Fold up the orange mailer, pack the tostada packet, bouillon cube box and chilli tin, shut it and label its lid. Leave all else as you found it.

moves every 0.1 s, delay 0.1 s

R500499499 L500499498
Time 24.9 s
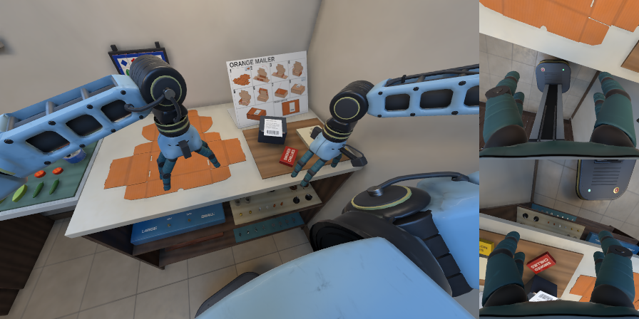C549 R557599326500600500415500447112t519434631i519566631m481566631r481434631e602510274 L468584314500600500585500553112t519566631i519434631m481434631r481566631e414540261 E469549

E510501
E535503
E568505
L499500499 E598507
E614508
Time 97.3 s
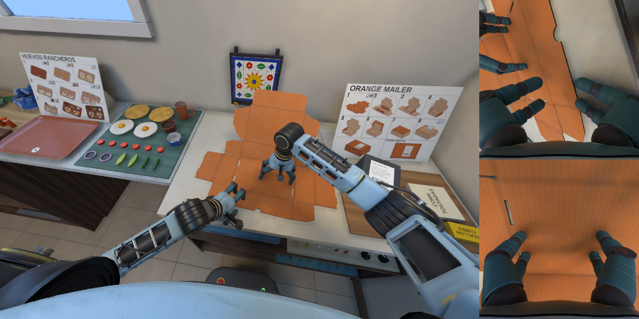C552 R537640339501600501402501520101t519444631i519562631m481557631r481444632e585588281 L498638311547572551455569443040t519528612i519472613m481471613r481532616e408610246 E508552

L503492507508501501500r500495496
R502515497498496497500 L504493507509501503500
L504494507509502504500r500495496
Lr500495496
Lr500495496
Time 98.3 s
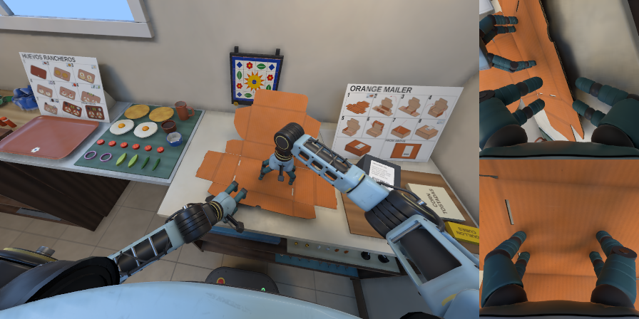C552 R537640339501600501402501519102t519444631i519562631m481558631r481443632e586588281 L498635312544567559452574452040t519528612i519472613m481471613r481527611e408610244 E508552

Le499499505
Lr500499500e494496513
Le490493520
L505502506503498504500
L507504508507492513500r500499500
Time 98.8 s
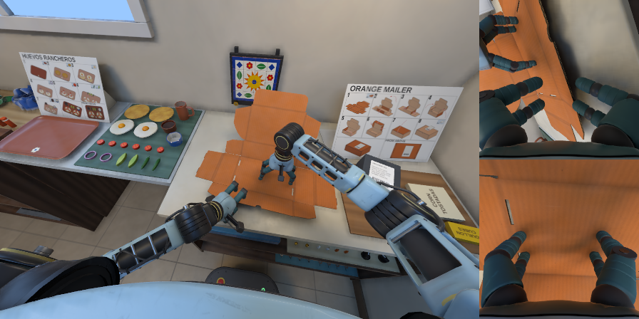C552 R537640339501600501402501519102t519444631i519562631m481558631r481443632e586588281 L498634312544567559452574452040t519528612i519472613m481471613r481527611e407609247 E508552

L508506510510484522500
L509506512511477527500r500500501
L508506514508469529500
L506505516504461527500
L501503515498452517500e595509502
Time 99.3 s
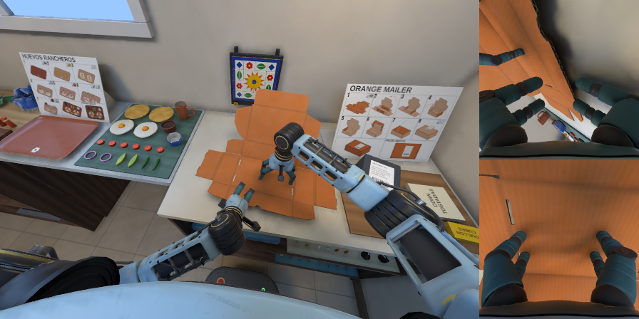C552 R537640339501600501402501518102t519444631i519562631m481559631r481443632e585588281 L498637314510569572445564447040t519528612i519472613m481471613r481528612e425617247 E508552

R502515498498497498500 L494501512494444503500r500499500e591500494
L491501507494450495500e568495497
L493501502495466494500e540495500
hold
hold
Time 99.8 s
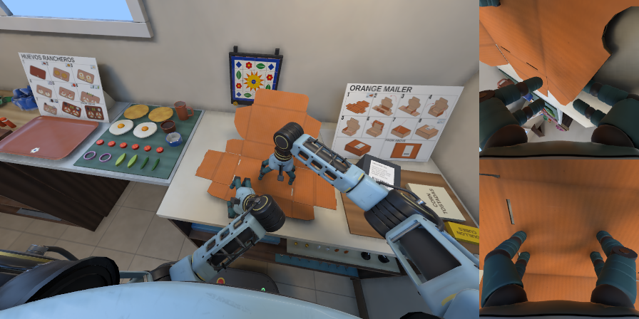C552 R536640339501600501402501518102t519444631i519563631m481559631r481443632e585588280 L495638317459572555487555418041t519529613i519472613m481471613r481528613e455618247 E508552

hold
hold
L500500502500500500500
R502515497 L498501504502498490500e497500489
L494502508505495473500e491501471
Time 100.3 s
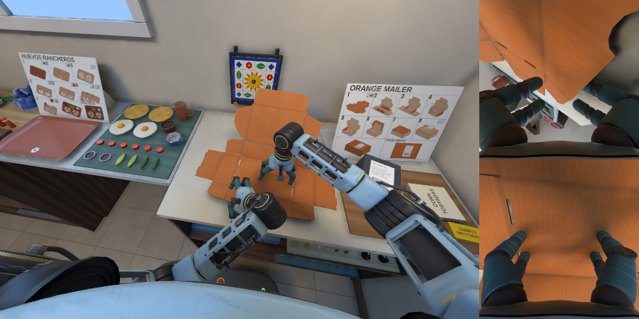C552 R537640339501600501402501518102t519444631i519563631m481559631r481443632e585588280 L494638317458573554490555417041t519529613i519472613m481471613r481528613e457618247 E508552

R502515498498499498500 L493500511504500464500
R502515499498501498500 L496495512501515467500t500499499
R502514499498502498500 L502486515497529477500r500501500
R502514499499503498500 L508478520493536488500
L512473525492533495500
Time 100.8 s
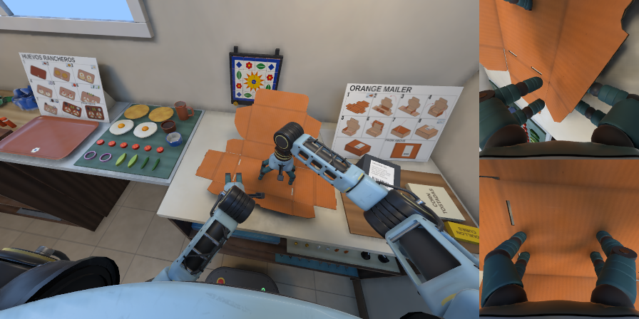C552 R537640339501600500402501520102t518444631i519562631m481560631r481443632e585588281 L494637321496582556499556417042t519529613i519472613m481471613r481529613e449619238 E508552

L512474529493524498500t500498498
R503514499 L512478531496515499500
L511483533501508499500t500497498
L511489534505504498500
L510495534508501498500r500499500
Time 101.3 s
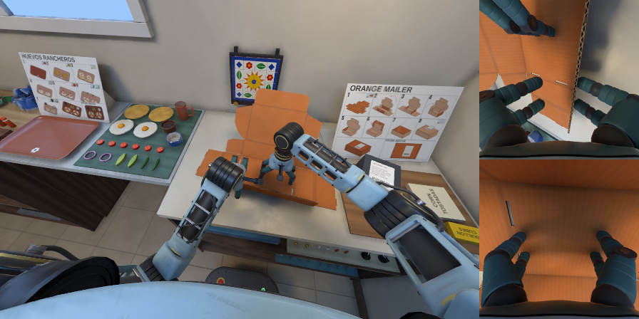C552 R537640339501600501402501521102t518444631i519562631m481560631r481443632e585588280 L499629331513586550479552417041t519529613i519472613m481471613r481529613e450619251 E508552

L509500531508500498500t500498498r500499499
L508504527507500498500
L506507523506500498500
L505509518
L504509513t500501501
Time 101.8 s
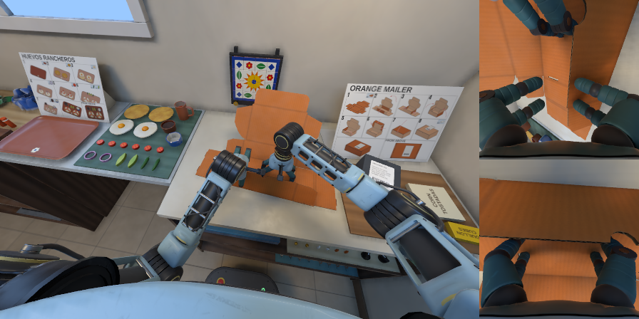C552 R537640339501600501402501521102t518444631i519562631m481560631r481443632e585588280 L502628343516580559479561423039t519527611i519472613m481471613r481528612e452618256 E508552

L503507509
Lr500501501
Lt500502502
R502514499499501498500t501499500
Rm500496501
Rr500501500 Lt500503502
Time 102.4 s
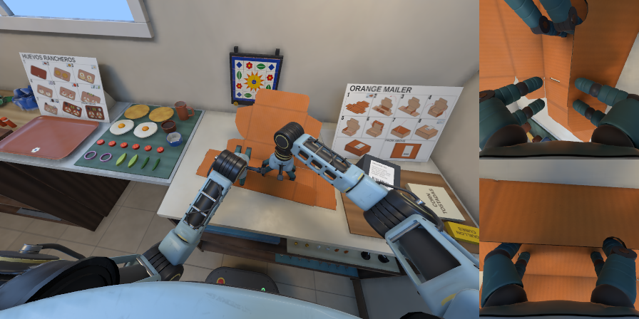C552 R537640339501600500402501521103t518444631i519563631m481560630r481443632e585588281 L503629345516579559480561424039t519527612i519472613m481471613r481528612e452618258 E508552

Ri500496501
hold
Lt500503503r500501502 B500501499
R501514499499500498500 L501504504501499500500 B501503496
R501514499499499498500i500496501m500496501 L500505502501498500500 B502506492
R500514499499498498500 L500505501500497500500t500503502r500501501 B502510488
R500513499500497498500 L500506501500497500500 B502512485
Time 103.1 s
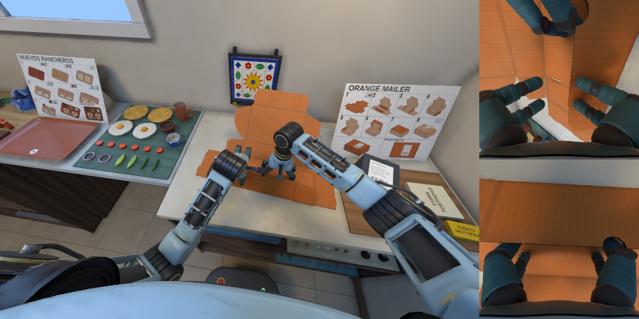C552 R537640339501600500402501521103t518444631i519563630m481561630r481444631e584588281 L502629345516579559480561424040t519528613i519472613m481471613r481529613e452618258 E508552

R499513499500497498500r500499500 L499506500500496500500 B503512484
R500513499500497498500 L499506500501496500500 B503512484
R500513499500497498500 L499506500501496500500 B502511486
R500513499500497498500i500496501 L500505501501497500500 B502509489
L500505501r500500501 B502506492
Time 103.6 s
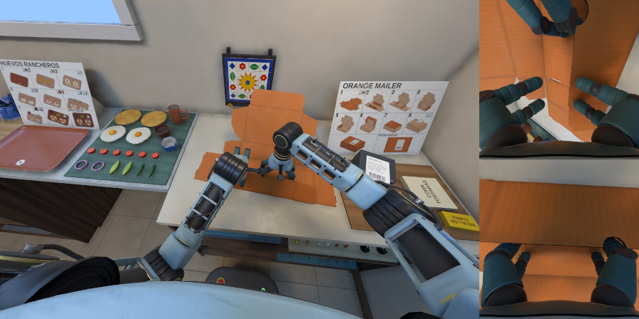C552 R536640339502600500401502515104t518444631i519563630m481561630r481444631e584588281 L502629343513579560485561422041t519528613i519472613m481471613r481529613e453618256 E508552

Lr500500501
L501505504501499501500r500499500
hold
hold
Lt500503502
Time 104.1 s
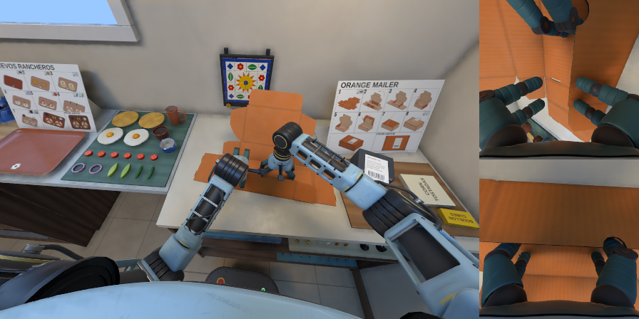C552 R536640339502600500401502514104t518444631i519563630m481561630r481444631e584588281 L501629342511579560486561422041t519528613i519472613m481471613r481529613e453618255 E508552

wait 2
R501508502500500499500 L501504504500500500500
R501514502499500498500 L502507505
R501515502
hold
Lr500499500
R502515502
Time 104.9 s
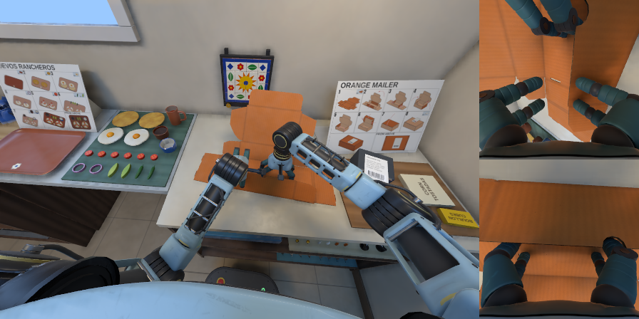C552 R536640340501600499401501514104t518443631i519563630m481561630r481443631e584588282 L501629343512579560486561422041t519528613i519472613m481471613r481528613e453618256 E508552

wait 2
L500495495499500501500
L494485485496503498500
L476475472491512484500
L457473465486521468500t500501500r500501500
L452480471479525463500t500499499
L456490481473525465500t500498498e476500509
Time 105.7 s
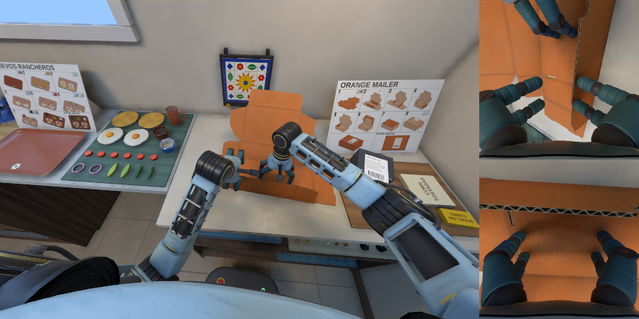C552 R536640339501600500401501513104t519443631i519563630m481560630r481442631e583588282 L495623334529581551487556418043t519531615i519472613m481471613r481528613e448619250 E508552

L463499490468525469500e466496532
L467506495465525472500e451491544
L475520496459528480500e444482554
L483535496457530488500e448475559
L489544498466523495500e458475547
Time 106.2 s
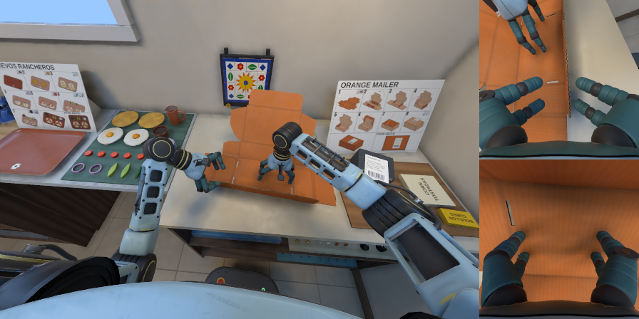C552 R536640339501600500401501513104t519443631i519563630m481560630r481442631e584588281 L483624327571570499474526407041t519528613i519472613m481471613r481528613e434617260 E508552

L493544503e468480530
L498532515e479482525
L503519528e492482530
L508509538
L514504543
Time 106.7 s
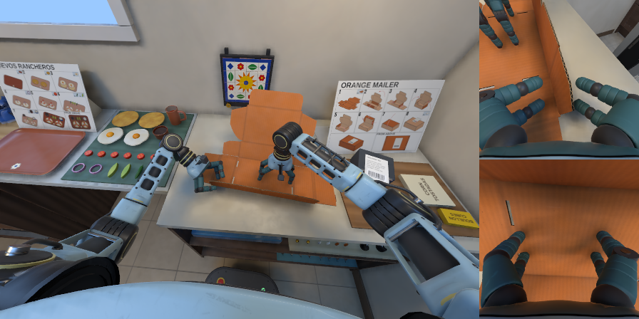C552 R536640339501600500401501513104t519443631i519562630m481560630r481442631e584588281 L481637329571561465455500410041t519528613i519472613m481471613r481528613e422609275 E508552

L525501539
L535501533
L541501521
L544501509500500501500
L542501498500504501500
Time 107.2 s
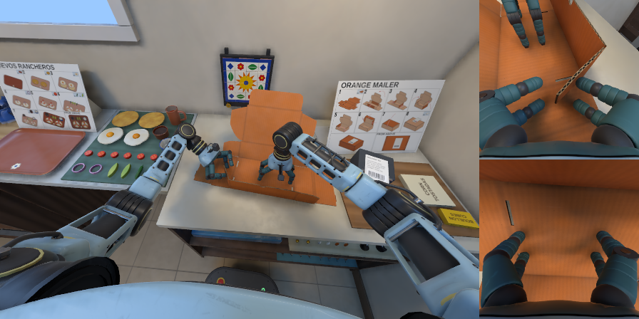C552 R536640339501600500401501513104t519442631i519562630m481560630r481442631e584588281 L490638342571561464455500411041t519529613i519472613m481471613r481528613e431602289 E508552

L539501489500509500500
L532501481500513500500
L526501477500514500500
L517502478500510500500
L510501482
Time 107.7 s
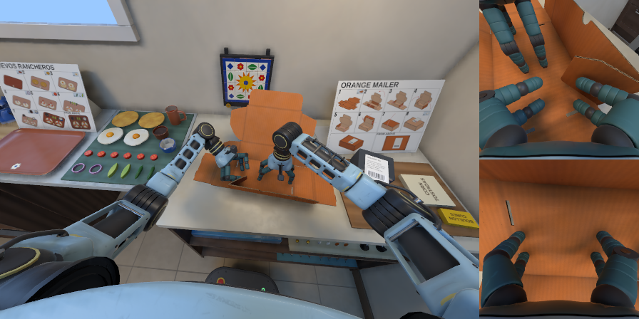C552 R536640339501600500401501513104t519442631i519562630m481560630r481442631e584588281 L503638338567561458447500415041t519528612i519472613m481471613r481528613e440601291 E508552

L505502488
L501501497500500500500
L493500513500496500500
L482498528500491500500
L466496538499487500500
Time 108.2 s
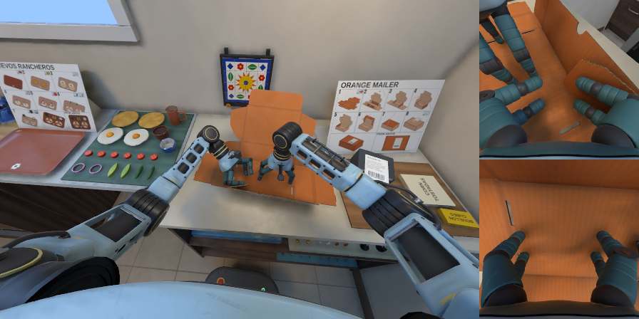C552 R536640339501600500401501513104t519442631i519562630m481560630r481442631e584588281 L506638332564562454442500419040t519528612i519472613m481471613r481528613e440603289 E508552

L451494543499483500500
L439491553500474500500
L435490563500464500500
L445491569500460500500
L461495570500461501500
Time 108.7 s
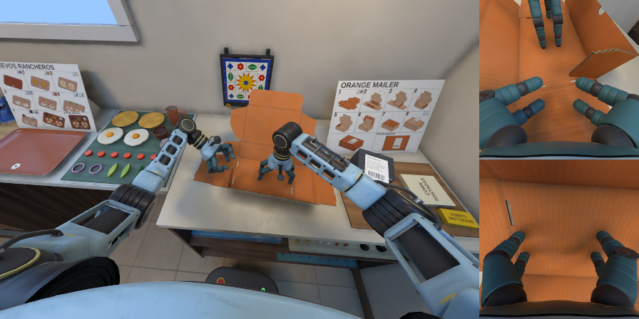C552 R536640339501600500401501513104t519442631i519562630m481560630r481442631e584588281 L487635351575561474467500405041t519528612i519472613m481471613r481528613e431600291 E508552

L485503567500461501500
L506510559501462501500
L525515538501472501500
L537516516501483500500
L538513501
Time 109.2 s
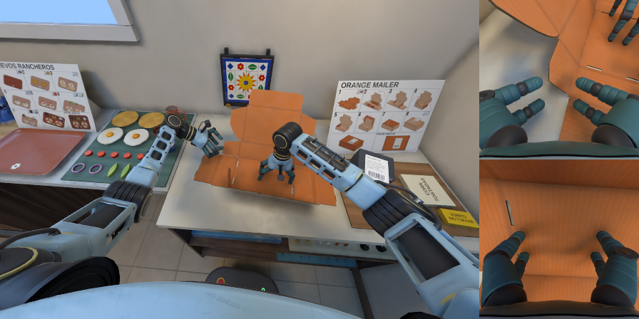C552 R536640339501600500401501513104t519442631i519562630m481560630r481442631e584588281 L481635376578562513517499402041t519528612i519472613m481471613r481528613e431598293 E508552

L531510494
L518505486
L506502476500501500500
L499497466500506500500
L497492461500512500500
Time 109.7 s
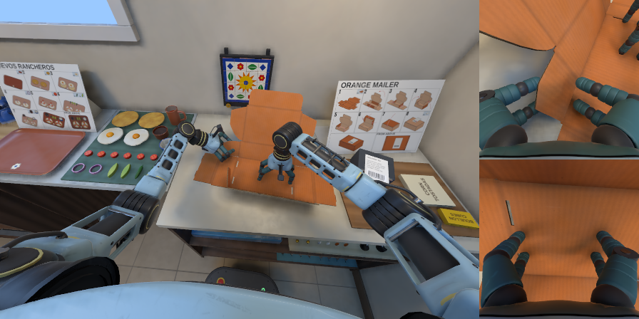C552 R536640339501600500401501513104t519442631i519562630m481560630r481442631e584588281 L491638372576562519524500403041t519528612i519472613m481471613r481528613e434603288 E508552

L505489461499517500500
L516488466499520500500
L530489473499519500500
L540491480499517500500
L544493487499514500500
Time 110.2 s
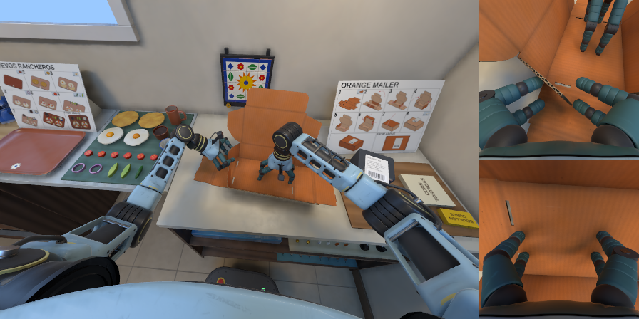C552 R536640339501600500401501513104t519442631i519562630m481560630r481442631e584588281 L492634358578562506507500400041t519528612i519471613m481471613r481528613e431607283 E508552

L542496492499512500500
L537499499500510500500
L531503505500508500500
L524507511500506500500
L519509513500504500500
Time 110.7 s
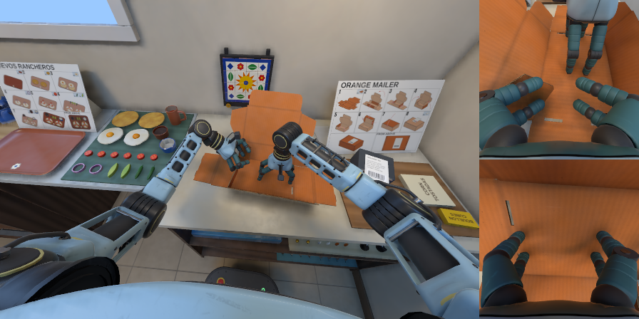C552 R536640339501600500401501513104t519442631i519562630m481560630r481442631e584588281 L509632353578562490488500401040t519528612i519472612m481471613r481528613e439604288 E508552

L513508512
L508506510
hold
hold
hold
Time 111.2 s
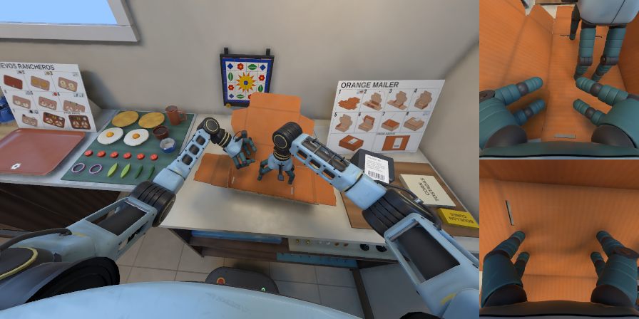C552 R536640339501600500401501513104t519442631i519562630m481560630r481442631e584588281 L514634357578562487484500401040t519528612i519472612m481472612r481528613e444599293 E508552

hold
L501502502
hold
L501503502
L502504502
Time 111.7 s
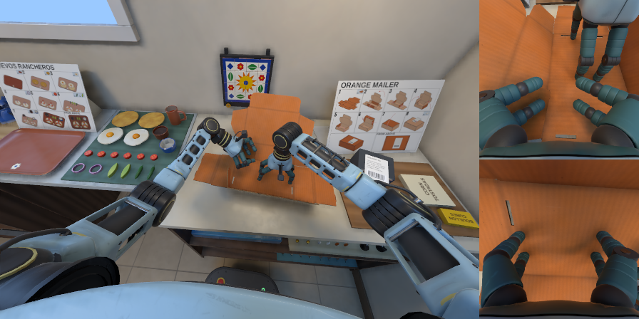C552 R536640339501600500401501513104t519442631i519562630m481560630r481442631e584588281 L514634357578562488484500401040t519528612i519472612m481472612r481528613e445599293 E508552

hold
hold
hold
L489496494
R503511502 L475491487
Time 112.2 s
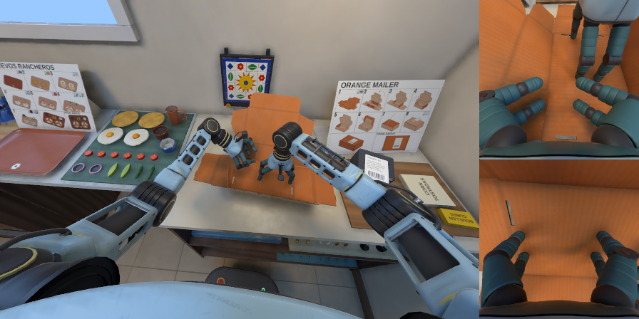C552 R536640339501600500401501513104t519442631i519562630m481560630r481442631e584588281 L514635357578562488484500401040t519528612i519472612m481472612r481528613e445599293 E508552

R503490504500504499500 L457490488
R505467504501507502500 L446487494502503501500
R513453497505511505500 L449466500516517504500
R523450483509513508500t500499500i500497501m500500501r500499500 L460442498532533510500
R532455473512515510500i500498500 L483438488542545518500
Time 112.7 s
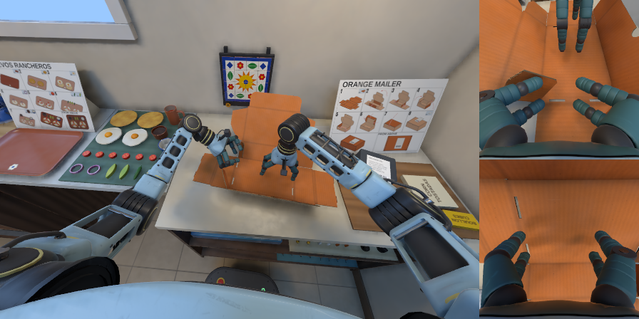C552 R537633338499600501402499519101t519443631i519560631m481557631r481443631e586586278 L499629352576563487480504402040t519528612i519472612m481471613r481528613e433602286 E508552

R536461471512517512500t500504500i500495500m500496500r500504500 L507452478544551526500
R536472473506523517500 L529476474541554532500
R534483474498529522500i500495500 L543498475537557535500
R532490475492534527500t500506500i500490501m500491501r500510501 L547521479530559534500
R531494475490536529500t500500499i500499500m500499500r500501500 L545539484524559532500
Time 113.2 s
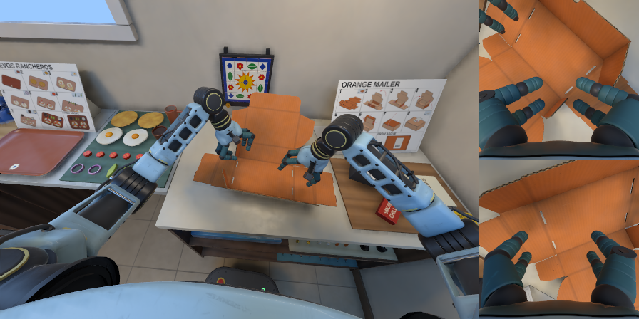C552 R550619329479597515416474548091t519447631i519554631m481553631r481446631e605587264 L503615345535593491413528459040t519528612i519472612m481471613r481528613e433592297 E508552

R530495474489537530500t500499500 L535554489516550526500
R529495474488537530500t500498500i500503499 L523561493510538520500
R524498477483535528500 L512558496506523512500
R518501481478533526500 L504551498
R514503484475532524500 L500540499
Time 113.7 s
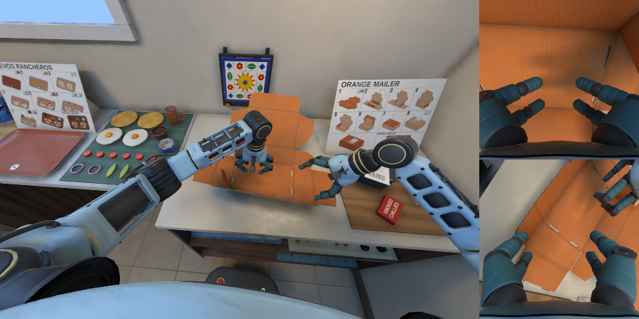C552 R561617319450585517465462586090t519447631i519553631m481552631r481447631e616585242 L513636342501600499402501518040t519528612i519472612m481471613r481528613e448587301 E508552

R513505485473531523500 L499531499
R513506484472530523500e506494478 L499521499
R512508484474528522500 L499514498
R506521487481520516500
R500535493
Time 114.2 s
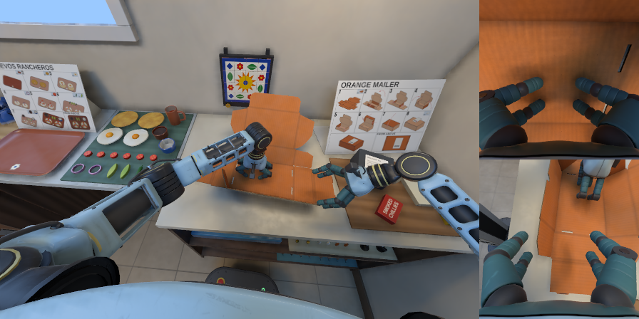C552 R566619314431571514513493599090t519447631i519553631m481552631r481447631e619583232 L514644343500600501402500520039t519528612i519472612m481472612r481528612e451589300 E508552

R496544500 Lt500501501
R497544508 Lr500501501
R500532520
R503518531 Lt500502502i500498502
R504507540 Lm500498502r500502502
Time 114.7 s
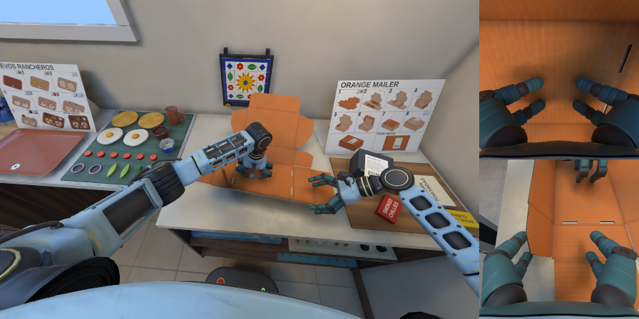C552 R566633315428568514519500598090t519447631i519553631m481552631r481447631e616590232 L514644343500600501402500520039t519528612i519473612m481472612r481528612e451589300 E508552

R501501544
R491499545500501499500
R480499543 Li500497502
R469499534 Lt500503502i500497503
R462499525500499499500t500502500 Lm500497502
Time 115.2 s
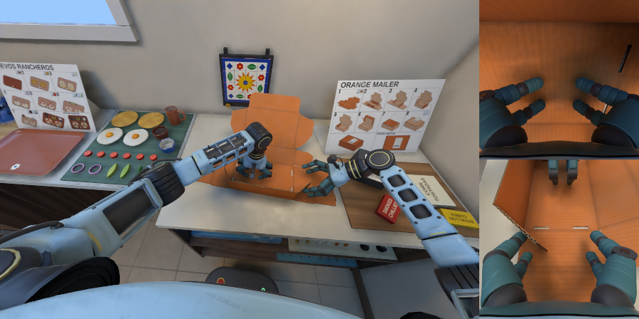C552 R565635331428568513519501598091t519446631i519553631m481552631r481447631e608594248 L514644343500600501402500520039t519528612i519473612m481472612r481528612e451589300 E508552

R456500514500491499500
R454500507501482500500 Lt500503503m500497503
R456500499501479500500 Li500496504r500503503
R461500492500480500500
R471500487500486499500
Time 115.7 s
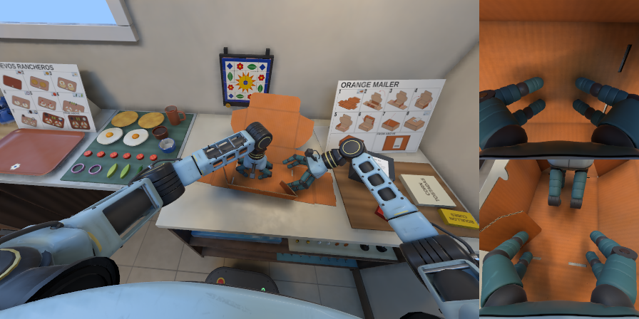C552 R548635337426568503504500600090t518447631i519553631m481552631r481447631e599596260 L514644343500600500402500520039t519528612i519473612m481473612r481528612e451589300 E508552

R480499486t500500501 L498514498t500503503m500496503
R489499490500497500500 Li500495504
R497500496500500500500 Lt500504503
R513499507500506500500 Lm500495503
R530498515500512500500 Li500494504
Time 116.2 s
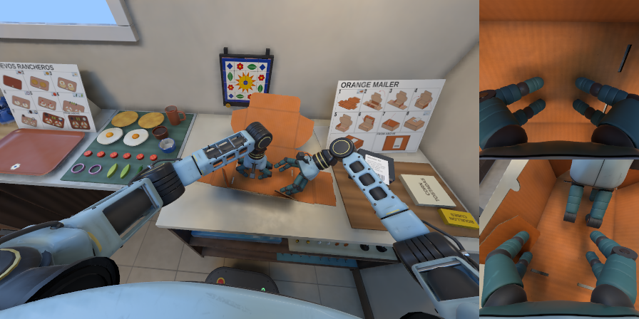C552 R541635332427568494492500600089t518448632i519553631m481552631r481447631e597597261 L514644343500600500402500520039t519528612i519473612m481473612r481528612e451589300 E508552

R552495516500520500500t500499499 Li500494503r500503503
R564494512500524500500
R552494507500519500500 Li500493503r500504503
R531497503500511500500
Lm500494502
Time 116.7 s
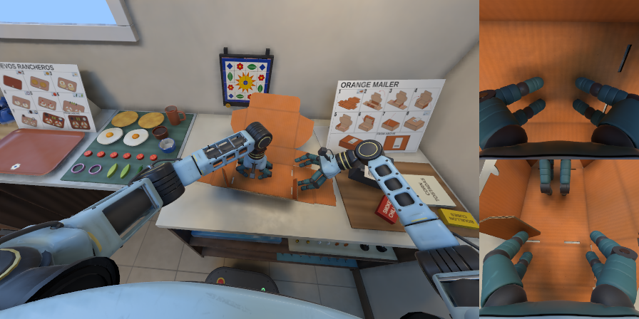C552 R560633338428568512517500599090t518447631i519553631m481552631r481447631e604595256 L514644343500600501402500520039t519528612i519473612m481473612r481528613e451589300 E508552

Lt500505503m500494503
R500500501
Li500492504m500494503
hold
Lr500505503
R499500502 Lm500493503
R498501502 Li500491504
R498501502 Lt500506504
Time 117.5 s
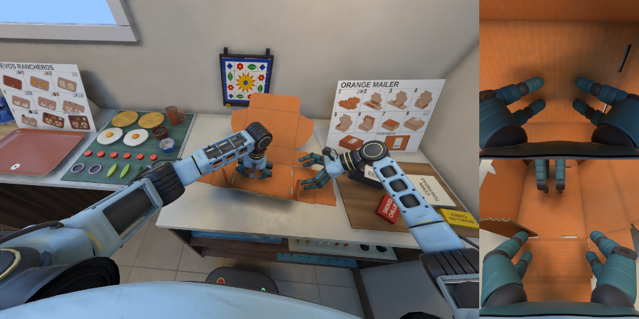C552 R562633338428568514519500598090t518447631i519553631m481552631r481447631e605595254 L514644343500600501402500520039t519528612i519473612m481472612r481528613e451589300 E508552

hold
hold
R521496491500501500500 Lt500506503m500493503
R542491486500504500500 Li500490504r500506503
R551490499499513498500 Lt500507503
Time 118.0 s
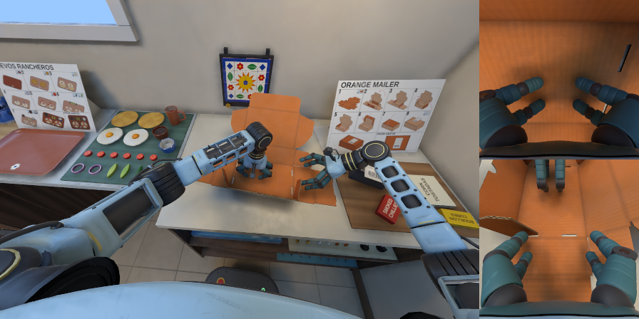C552 R565632337428568515520500598090t518447631i519553631m481552631r481447631e606595254 L514644343500600500402500520039t519528613i519472612m481472612r481528613e451589300 E508552

R546493523498521496500e511488498
R531505546498524495500 Lm500493503r500506502
R514515557498522495500
R490519548499515496500
R472518531 Li500490504m500493503
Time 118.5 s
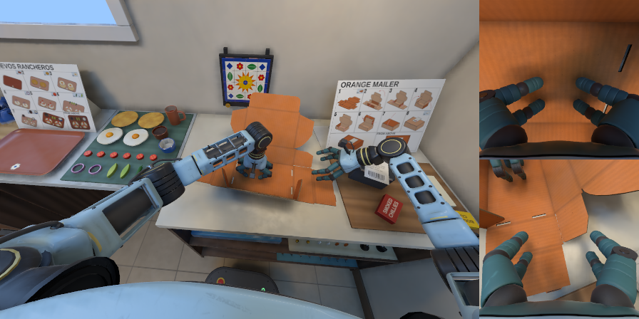C552 R579632347436571529542501591090t518447631i519553631m481553631r481447631e607591255 L514644343500600500402500520040t519528613i519472612m481472612r481528613e451589300 E508552

R465513516500504498500 Li500489504
R469508505
R477503491502501502500
R484499477504500505500
R489493467503494506500
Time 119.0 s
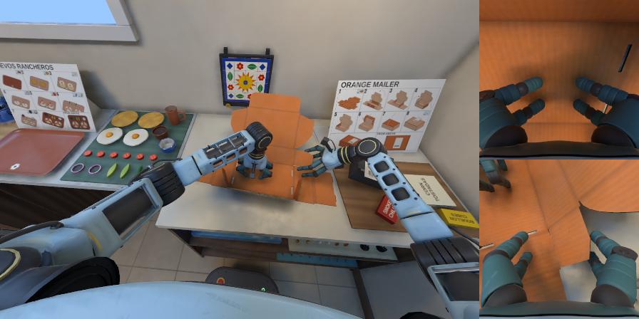C552 R569637353440572533549500587090t518447631i519553631m481553631r481447631e603594259 L514644343500600500402500520040t519528612i519472612m481472612r481528613e451589300 E508552

R490487463502489504500
R481485467500489502500i500496501 Lm500492503
R469484476i500495502
R459485488499493501500i500495502
R453487497500491501500
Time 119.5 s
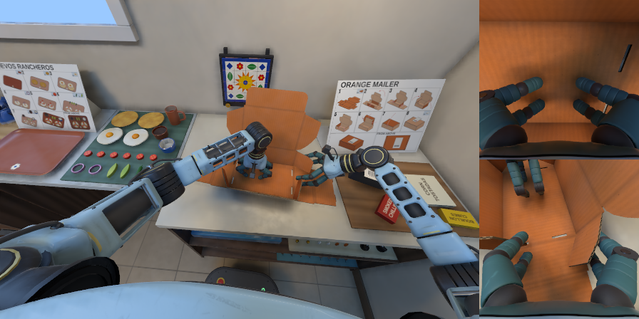C552 R561631340433569529540500592092t518447631i519556631m481553631r481447631e607595249 L514644343500600500402500520040t519528612i519472612m481472612r481528613e451589300 E508552

R453491504500489501500i500495501
R457495509500489500500t500499500i500494501 Li500489504
R466500513500490500500 Lr500506503
R474505516500492500500 Lt500507504
R482509517500494500500i500499500
